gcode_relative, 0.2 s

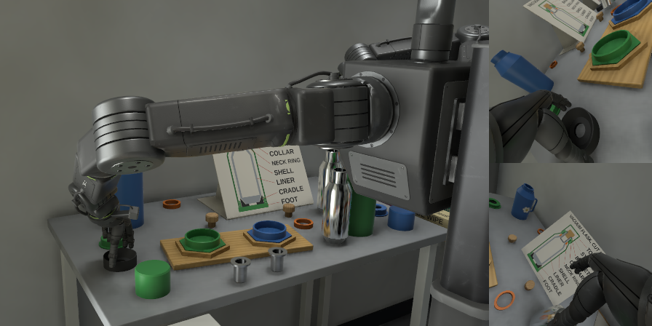R 462 -191 263, -1 0 -100, 98 19 -1, 81, tips 12 -11 103, 20 89 104, 5 90 106, -8 34 56, -18 33 50. L 510 369 28, 0 0 -100, -71 71 0, 81, tips 12 9 103, 20 -87 104, 5 -88 105, -8 -34 56, -18 -33 50. Base. Camera -421 786 501, 75 -61 -26, -62 -78 3

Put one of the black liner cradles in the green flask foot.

T2 G91 G1 X0.3 Y-1.2 Z-1.3 A0.0 B0.0 C0.0 S50.6
T2 M100 (thumb) 0.0 -7.2 -0.4
T2 M100 (index) -0.1 7.6 0.6
T2 M100 (middle) 0.0 7.3 0.0
